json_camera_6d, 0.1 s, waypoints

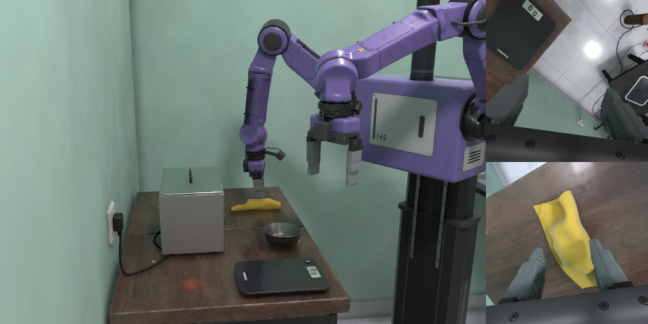R 58 99 1786, 11 92 37, -10 38 -92, 57. L 187 25 1076, 0 97 26, 64 20 -75, 94. Base. Camera 622, 0 -97 -26
{"right": {"position": [0.058, 0.099, 1.786], "rotation": [0.989, -0.068, -0.135, -0.099, 0.382, -0.919], "gripper": 0.057}, "left": {"position": [0.187, 0.025, 1.076], "rotation": [0.771, -0.165, 0.616, 0.637, 0.197, -0.745], "gripper": 0.094}, "base": [0.000, 0.000, 0.000]}

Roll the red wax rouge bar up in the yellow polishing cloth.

{"right": {"position": [0.056, 0.105, 1.785], "rotation": [0.996, -0.027, 0.090, 0.092, 0.496, -0.864], "gripper": 0.057}, "left": {"position": [0.187, 0.025, 1.076], "rotation": [0.771, -0.165, 0.616, 0.637, 0.198, -0.745], "gripper": 0.094}, "base": [0.000, 0.000, 0.001]}
